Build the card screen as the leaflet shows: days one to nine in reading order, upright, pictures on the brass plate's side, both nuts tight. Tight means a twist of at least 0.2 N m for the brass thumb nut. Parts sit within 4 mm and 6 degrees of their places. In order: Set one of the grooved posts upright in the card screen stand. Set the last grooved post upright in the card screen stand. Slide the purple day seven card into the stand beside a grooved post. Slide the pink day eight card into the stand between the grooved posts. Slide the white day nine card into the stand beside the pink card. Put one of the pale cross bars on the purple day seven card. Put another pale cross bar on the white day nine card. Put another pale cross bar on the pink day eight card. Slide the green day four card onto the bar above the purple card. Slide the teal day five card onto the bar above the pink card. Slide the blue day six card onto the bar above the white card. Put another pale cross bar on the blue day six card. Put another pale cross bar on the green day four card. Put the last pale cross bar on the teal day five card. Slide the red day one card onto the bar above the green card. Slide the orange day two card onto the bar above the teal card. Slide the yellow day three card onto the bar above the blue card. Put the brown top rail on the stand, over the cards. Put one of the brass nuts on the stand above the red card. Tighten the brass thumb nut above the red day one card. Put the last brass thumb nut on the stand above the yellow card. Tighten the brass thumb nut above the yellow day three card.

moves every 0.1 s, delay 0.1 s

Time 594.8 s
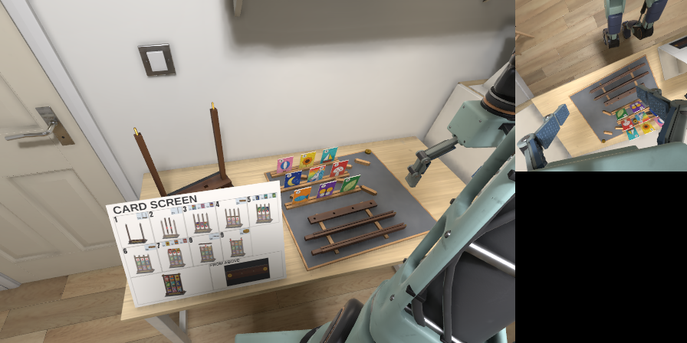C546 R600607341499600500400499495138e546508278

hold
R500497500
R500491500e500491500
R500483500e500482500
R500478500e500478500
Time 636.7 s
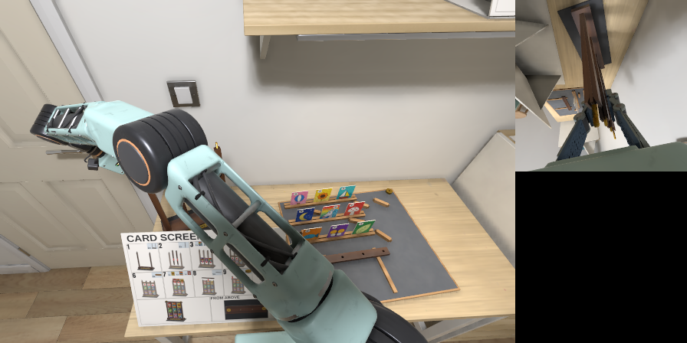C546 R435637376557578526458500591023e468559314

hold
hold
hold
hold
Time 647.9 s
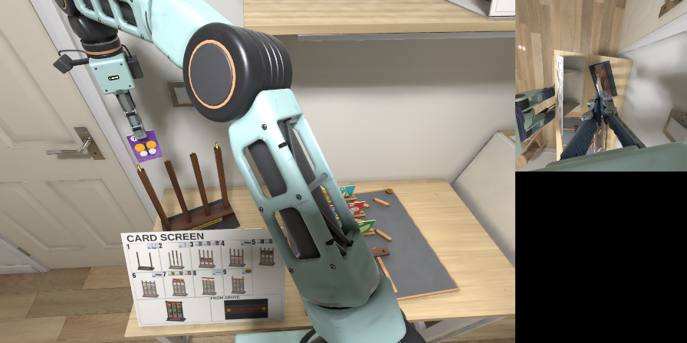C546 R428597373501600500457501590001e494536317

R500512500e504501504
R500513500
R500513501
R500513500
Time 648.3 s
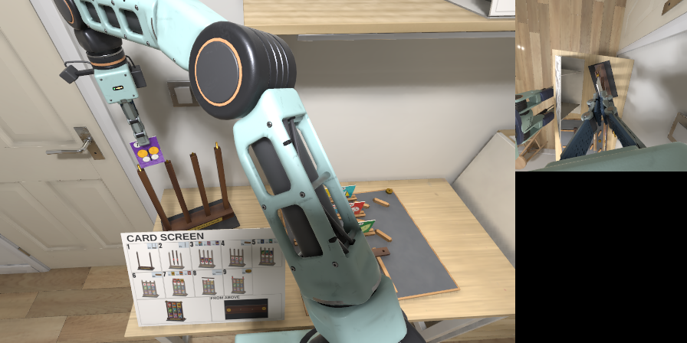C546 R428603373501600499457501590001e496536318

R500508500
hold
hold
R500511500
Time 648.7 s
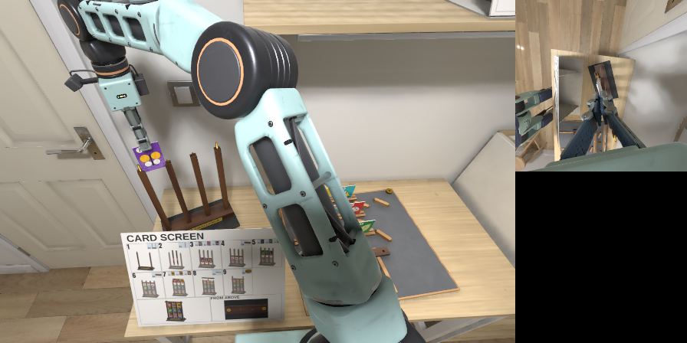C546 R428606373501600499457501590001e496536319

R500523500
R499532500
R500534500
R500534499
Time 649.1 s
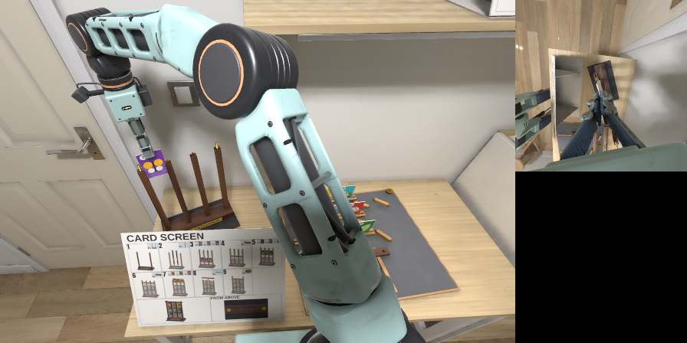C546 R428615373501600499457501590001e496537320

R500535499
R500537500
R500536500e498509508
R500535500e498511509
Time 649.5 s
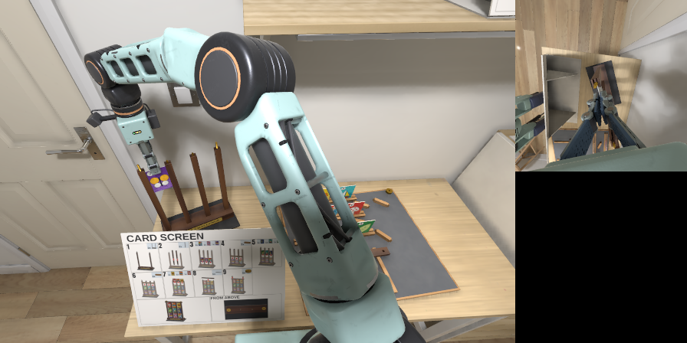C546 R428630373501600499457501590001e496540322

R500535500501500500500e497511508
R499531500
R500526499
R500519500
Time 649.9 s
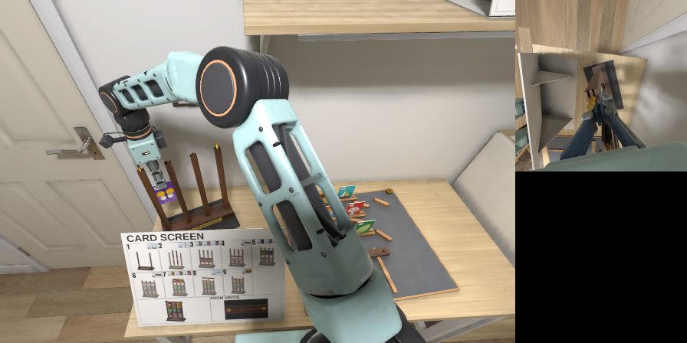C546 R428646373502600500457501590001e494545326

R500512500
R500505500
hold
R500500500
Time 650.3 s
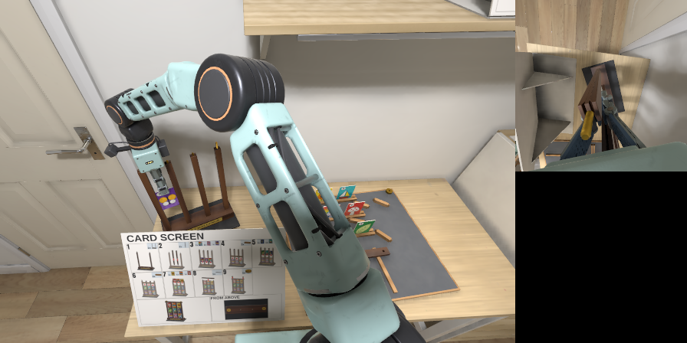C546 R428651373501600500457501590001e494546326

hold
R500500500500500500516
hold
hold
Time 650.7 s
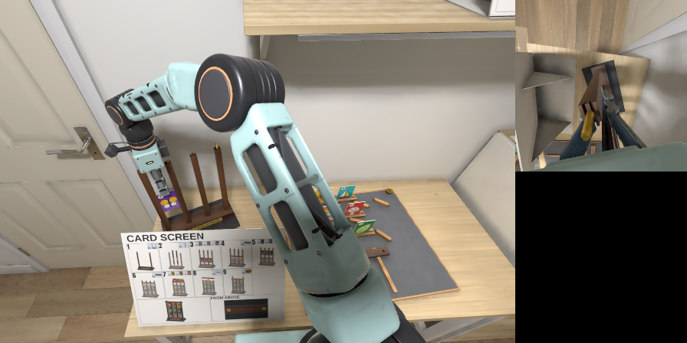C546 R428651373501600500457501590011e493546326

hold
hold
hold
R501488498
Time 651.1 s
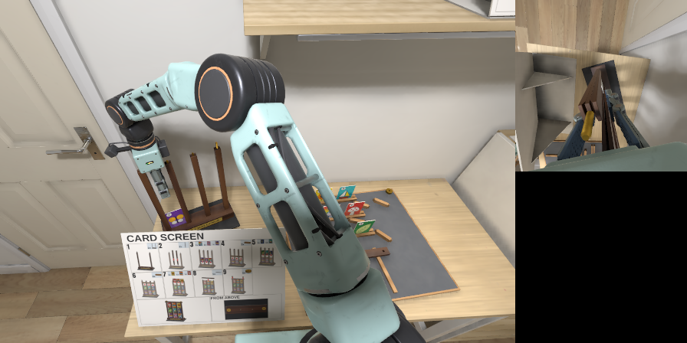C546 R428651373501600500457500590022e494546326

R505477493
R515478477
R526489465
R538498471e528470485
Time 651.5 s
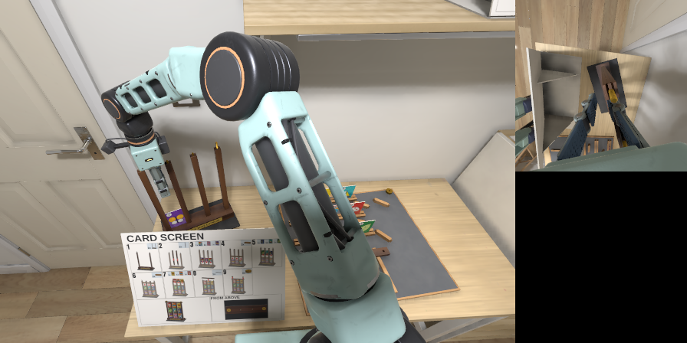C546 R433644366501600500457500590022e497539322

R548506486
R554512502499501499500
R553514511499503499500
R551514516499505500500
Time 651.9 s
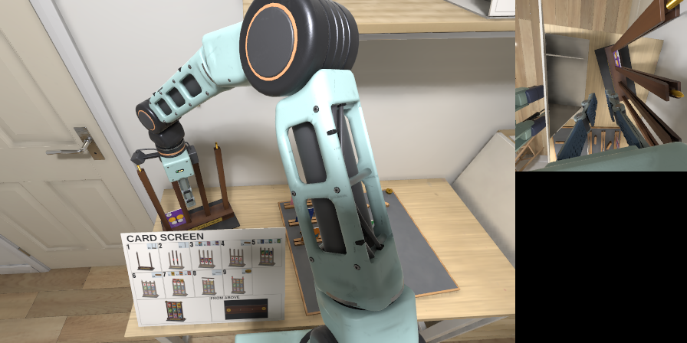C546 R456647363501600501459500591022e512528317

R551515518499505500500
R551515519500505500500e524502508
R550515519500504500500e524504509
R550515521500505500500e523505510
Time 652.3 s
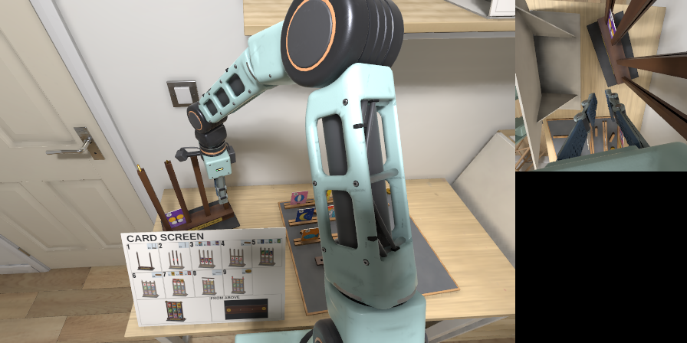C546 R475653370501600500465500594022e520527319

R550516522500505499500e521507510
R548516522500505499500
R549516522500505500500
R548516522500505500500
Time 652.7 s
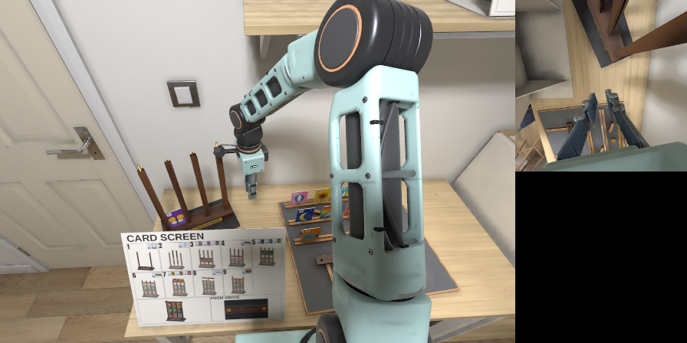C546 R497660379501600499472501596022e530531324

R549517523500505500500
R548518524500504500500
R546517523501504500500e524517512
R545516522501505500500e524518511
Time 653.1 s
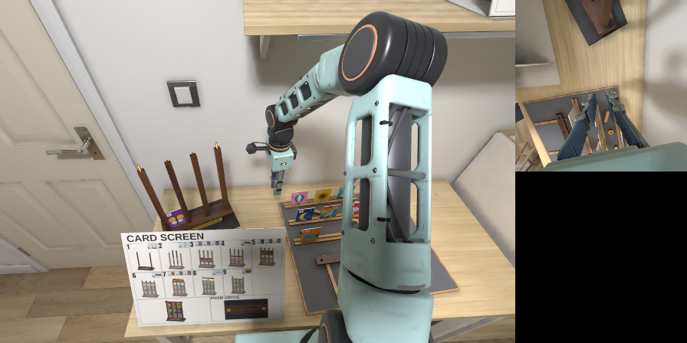C546 R520668390500600499480501598022e542539330

R543515522501505500500e521519511
R536513519501503499500e516517509
R529511515501502499500
R520508510
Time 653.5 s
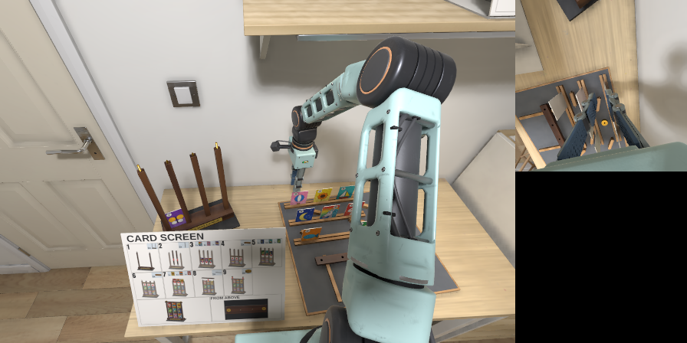C546 R535674398500600499485501599022e549545334

R513505506
R506502503
hold
hold
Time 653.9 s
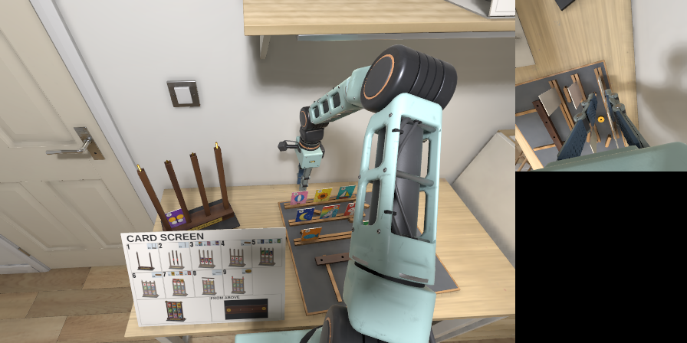C546 R540676400500600499485501599022e551548335

hold
hold
R500509501
R501518501
R501521501
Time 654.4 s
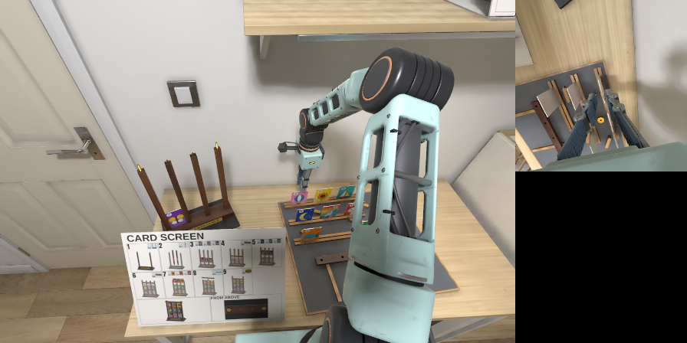C546 R540678400501600499485501599022e551549336

R501519501
R500515500
R500510500
R500505500
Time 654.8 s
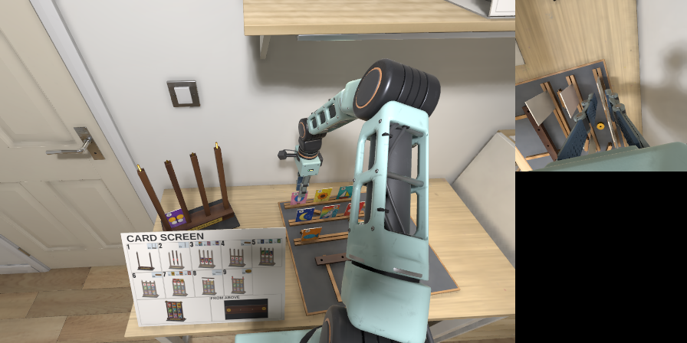C546 R540686400501600499485501599022e551554339

hold
hold
hold
R500500500500500500478
hold
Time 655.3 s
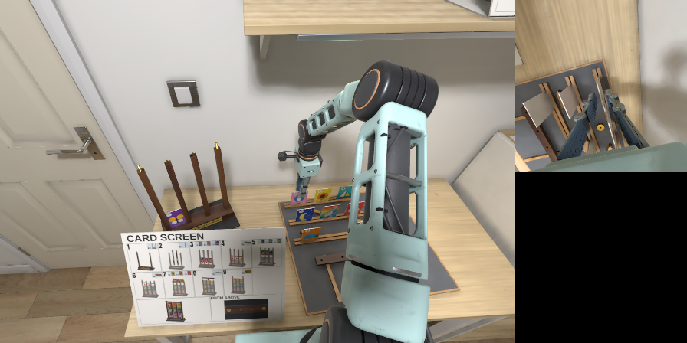C546 R540686401501600500485500599019e551555339

hold
hold
hold
hold
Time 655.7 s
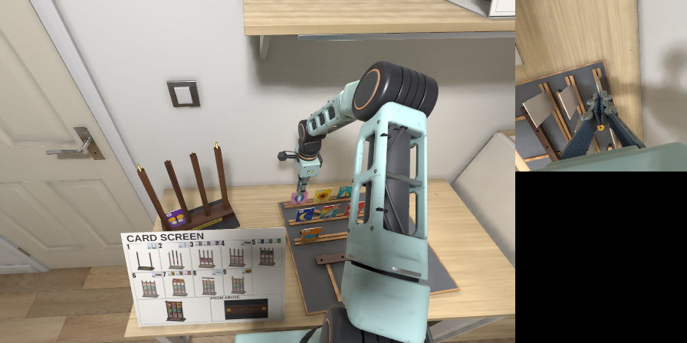C546 R540686401501600500485500599001e551555339

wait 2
R500487500
R499474499
R490464495500499500500
R478462490499498500500e494473484
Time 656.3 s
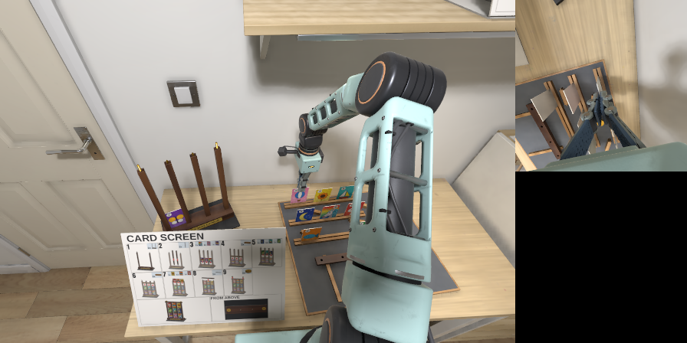C546 R539679400501600500485500599001e551551337

R467466485499497500500
R462472481499496500500
R457475480499496500500
R457476480499496500500
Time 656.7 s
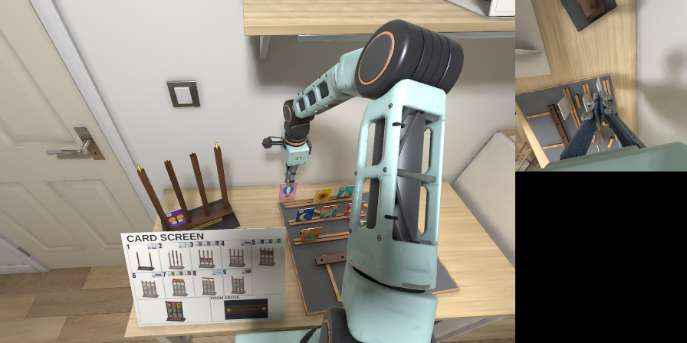C546 R525665393501600500480500598001e546539330

R457476480499496500500
R456476480500496500500
R455476481500496500500e484485486
R456476481499496500500
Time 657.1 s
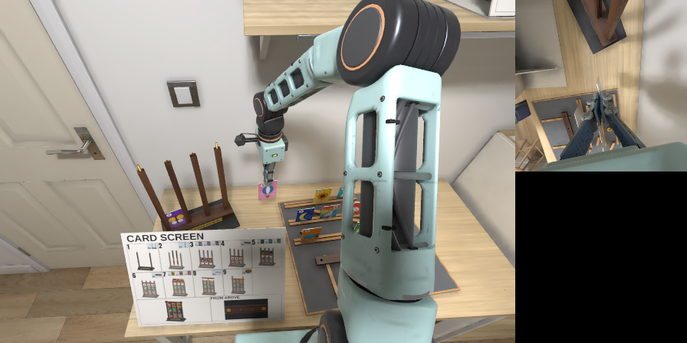C546 R506654385501600500474500597001e536530323

R457475482499496501500
R457474483499496501500
R458472486500496500500
R459468489500496500500
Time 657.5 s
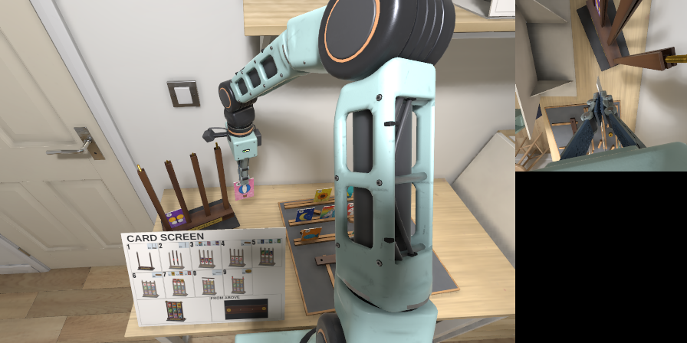C546 R485641376501600500468500595001e527524316

R462465492499496500500
R464462496499496500500
R466459499500496500500e491499497
R468458501500496500500
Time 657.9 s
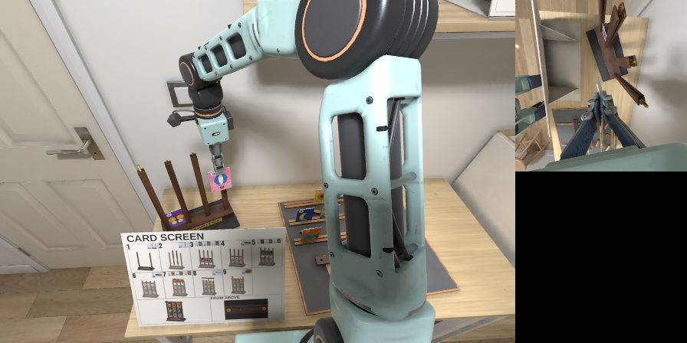C546 R470627374501600500463501593001e522522313

R471458504500497500500
R470458505499497501500
R471461506499498500500
R472464508500499500500
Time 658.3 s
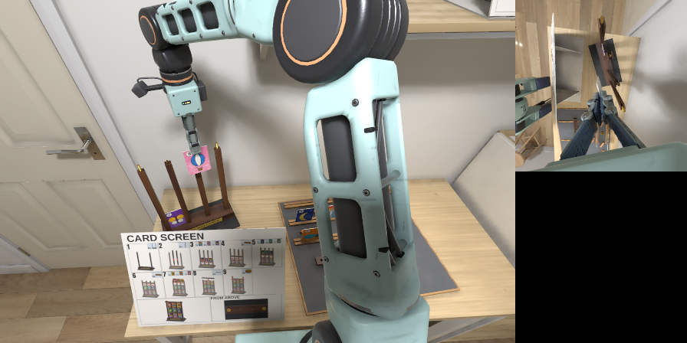C546 R455606376501600499458501591001e515524314

R475474510
R479482511
R485493510
R489499508
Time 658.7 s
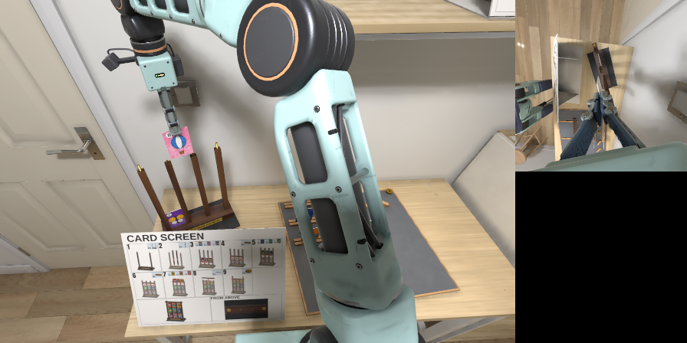C546 R447598379501600499458501591001e509529317

R494501505
hold
hold
hold
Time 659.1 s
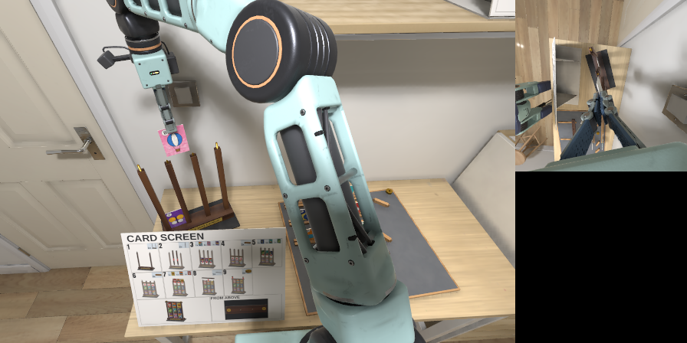C546 R445598381501600499458501591001e506532319

hold
hold
hold
R500505500
R500509500
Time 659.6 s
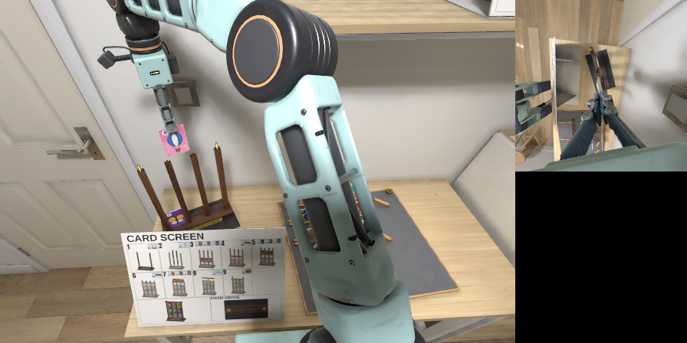C546 R445598381501600500458501591001e506532319

R501512501
R501513500
R500514500
R499512500
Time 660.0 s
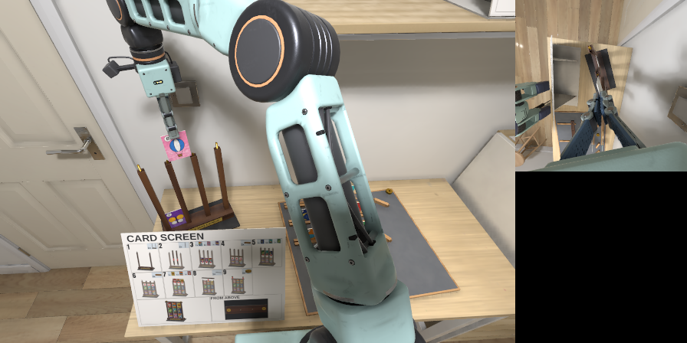C546 R445604381501600499458501591001e506532320

R500507500
hold
R501500500
R500500500
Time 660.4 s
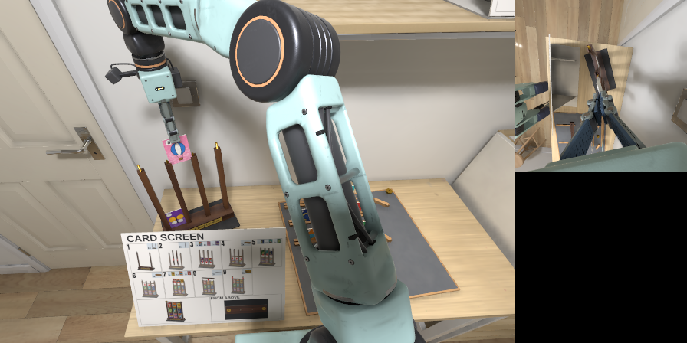C546 R445606381501600500458501591001e507532320

R500502500
R500511500
R500521500e503504506
R500529500
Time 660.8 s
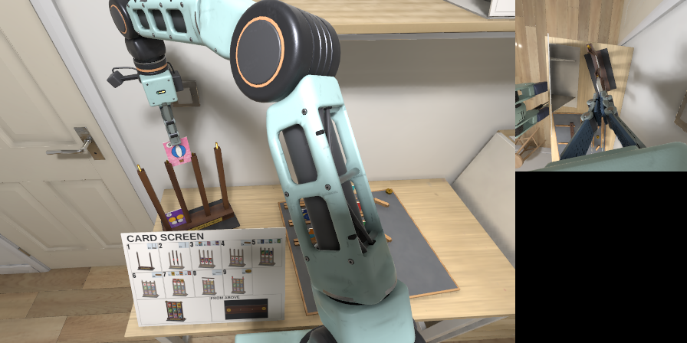C546 R445609381501600499458501591001e507532320

R500533500
R500533500
R500533500
R500534500500499500500
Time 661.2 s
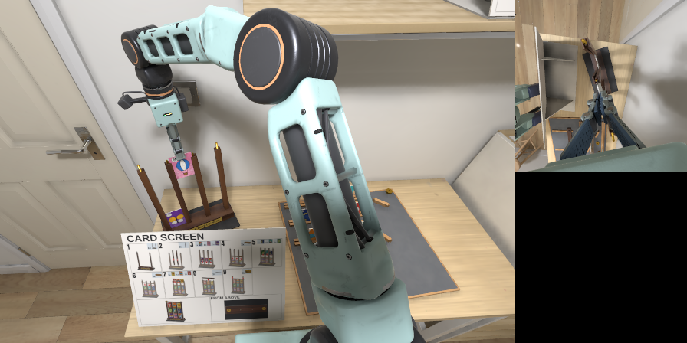C546 R445624381501600499458501591001e507535323

R500533500
R500534500
R499533499
R500534499e499512509
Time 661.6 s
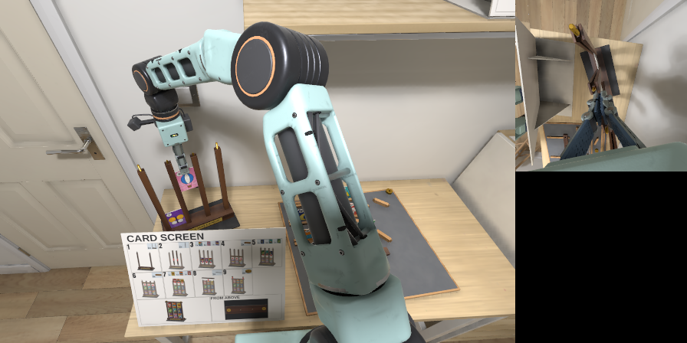C546 R445638381501600499457501590001e506538326

R500533500
R501529501
R500524500
R500518500
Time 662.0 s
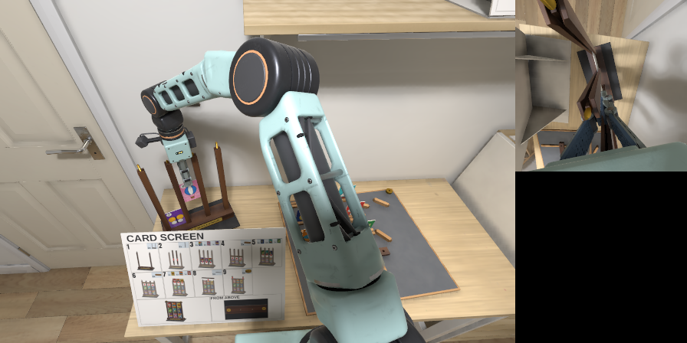C546 R445652381501600499457501590001e505543329

R500511500
R500505500
hold
hold
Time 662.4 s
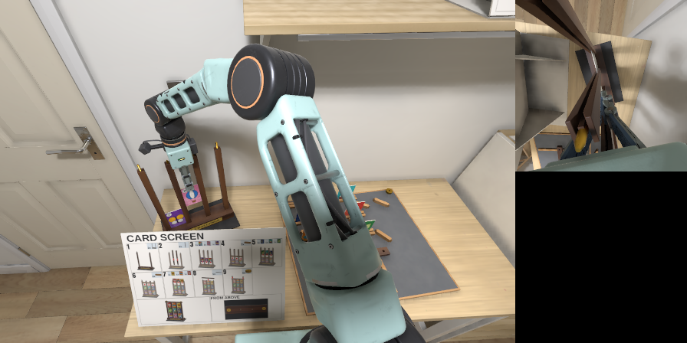C546 R445656381501600499457501590001e504546331

R500500500500500500516
hold
hold
hold
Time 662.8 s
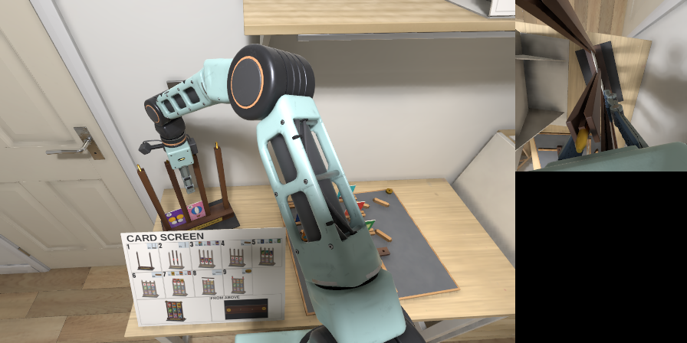C546 R445656381501600499457501590021e504546331

hold
hold
R501488498
R503477494
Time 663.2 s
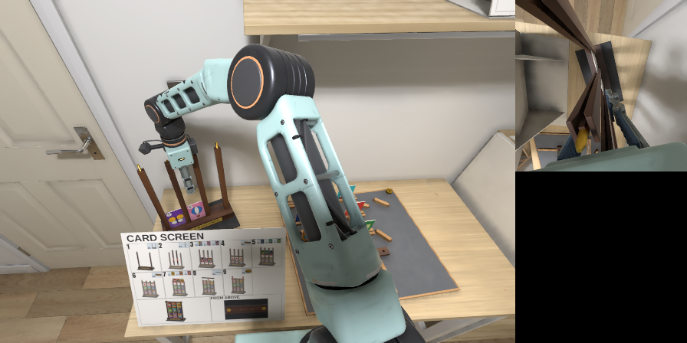C546 R445656381501600499457501590022e504546331

R511475480
R521482467
R534490469e527469480
R544499480
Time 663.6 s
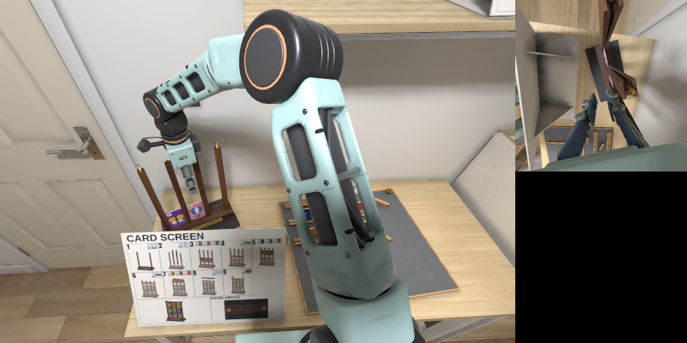C546 R452646371501600500457501590022e509535324

R549507491499501500500
R551511498499502500500
R552512502499504500500
R552513505499504500500
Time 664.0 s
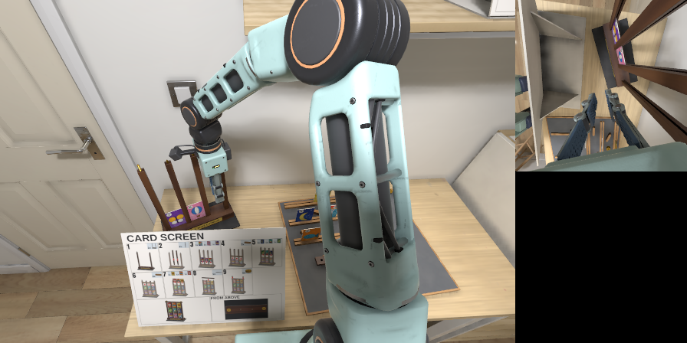C546 R476650368500600500460500592022e523526318

R552513505500504499500e524498500
R552512506500505499500
R551512506500505500500
R551512507500504500500
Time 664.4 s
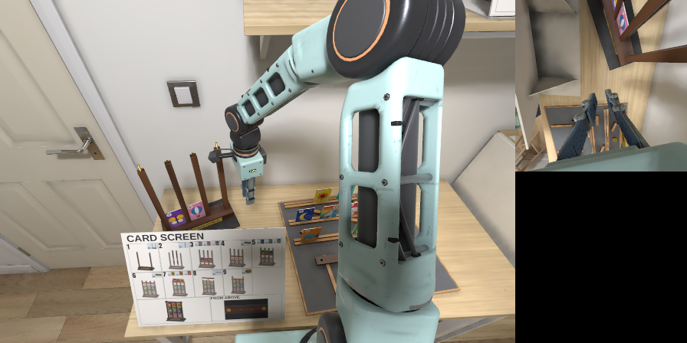C546 R495655370500600499466501594022e531525317

R551512507500504500500
R551512508500505499500
R550512508500505499500e524506504
R551513509500504499500
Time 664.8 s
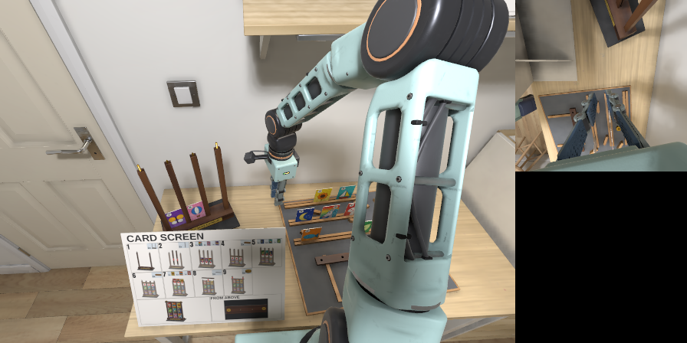C546 R517660373500600499472501596022e540526318

R551514510500504500500
R549513511500504500500
R549514511501504500500
R549515512501505500500
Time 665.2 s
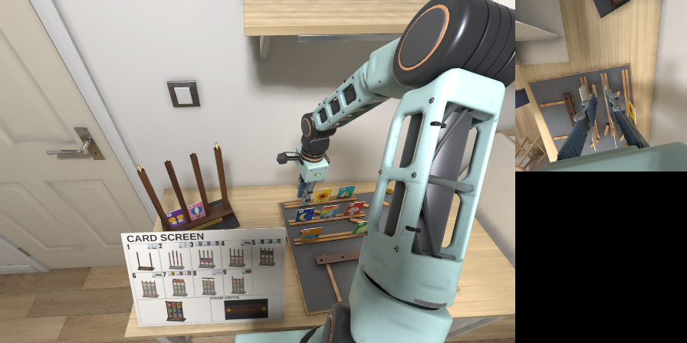C546 R539666377500600499478501597022e552530320

R547515511500505500500e524516506
R543514510500504499500e523516505
R535512508500503499500
R528510507
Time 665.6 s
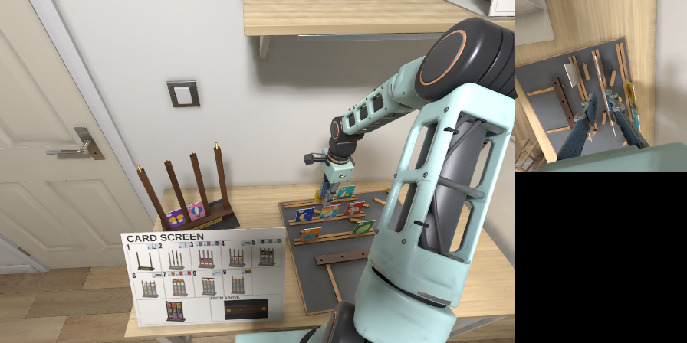C546 R559673382500600499484501599022e562537323

R520507505501501500500
R513504503
R506502501
hold
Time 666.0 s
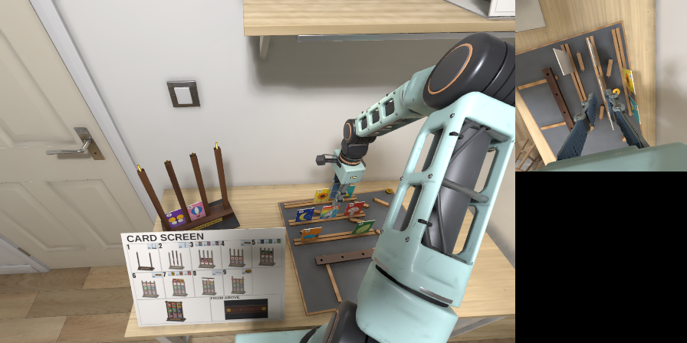C546 R566675384499600499485501599022e567541324

R500500500500500499500
hold
hold
R499509501
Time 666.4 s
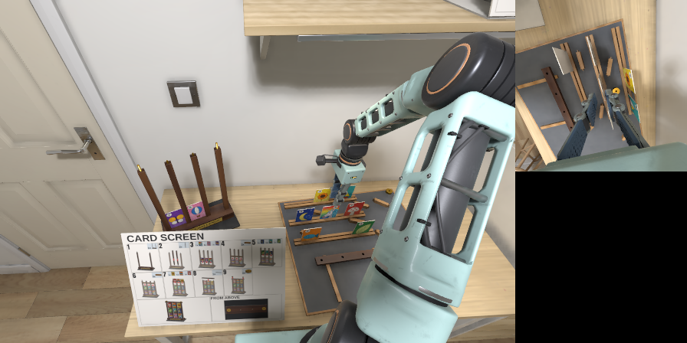C546 R567675384500600499485501599022e567541324

R499518502
R499522502
R499521501
R500516500
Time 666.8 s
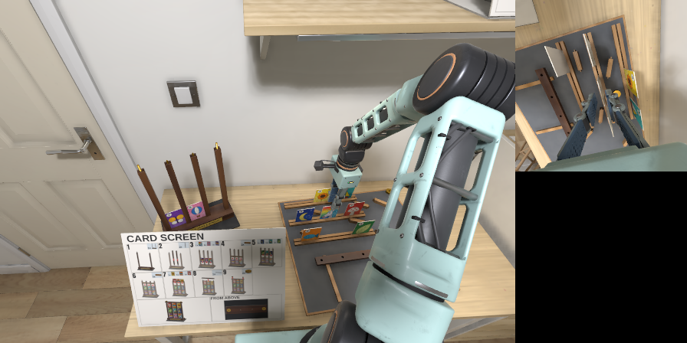C546 R566683384500600499485501599022e567545327

R500511499
R500505500
hold
hold
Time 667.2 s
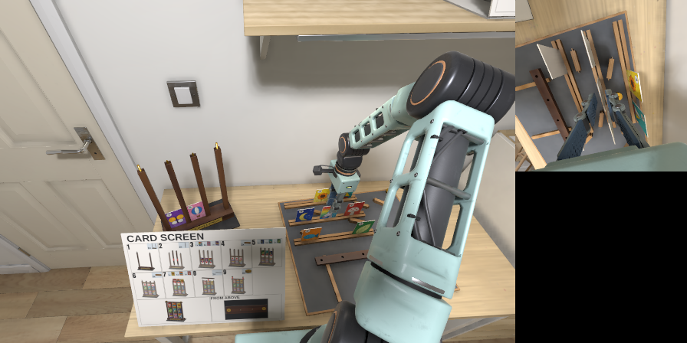C546 R566687384500600499485501599022e567548329

hold
R500500500500500500478
hold
hold
hold
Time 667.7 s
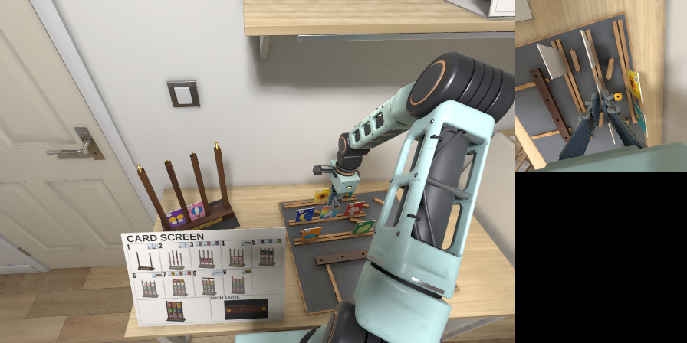C546 R566687384500600499485501599003e567548329

hold
hold
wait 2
R500487500
R498473499
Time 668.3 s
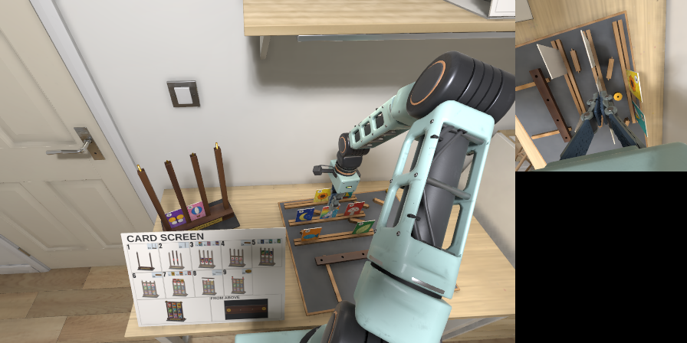C546 R566686384500600499485501599001e567548329

R490463491500499500500e495473481
R481461482e490468476
R471465479499498500500e483468478
R461469480499497500500e479472481
